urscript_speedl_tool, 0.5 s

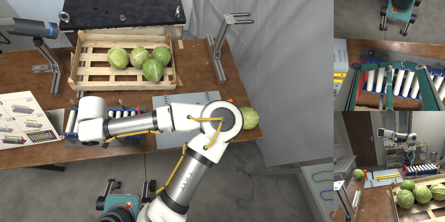R -220 740 204, -3 100 1, -94 -3 33, 10, tips 0 -11 198, 10 6 198, -9 5 198. Base. Camera 868, 3 91 41, 100 -3 0

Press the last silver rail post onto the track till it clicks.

speedl(in_tool([-0.001, -0.001, 0.016, 0.00, 0.00, 0.00]), a=5)
rq_move(217)
set_thumb([0.000, 0.000, 0.000])
set_index([0.000, 0.000, 0.000])
set_middle([0.000, 0.000, 0.000])
set_base([0.000, 0.000, 0.000])
